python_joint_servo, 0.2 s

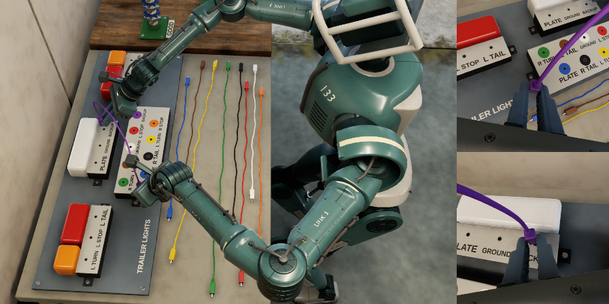R joints 95 13 -120 59 82 -30 42, 713 -65 88, 64 23 -74, 33 -94 -1, 12. L joints 101 57 -103 105 84 -49 16, 551 204 167, 49 -34 -80, -57 -82 -1, 12. Torso joints 358. Base. Camera 314 802 1214, 2 -56 -83, -100 -5 0
right.servo_j([1.652, 0.223, -2.103, 1.027, 1.426, -0.532, 0.730])
right.gripper.move(0.012)
left.servo_j([1.757, 1.002, -1.805, 1.841, 1.472, -0.851, 0.284])
left.gripper.move(0.012)
torso.move(0.358)
base.move(0.000, 0.000, 0.000)

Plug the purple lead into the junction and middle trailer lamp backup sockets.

right.servo_j([1.652, 0.223, -2.103, 1.025, 1.427, -0.532, 0.727])
right.gripper.move(0.000)
left.servo_j([1.755, 1.002, -1.805, 1.841, 1.471, -0.850, 0.284])
left.gripper.move(0.000)
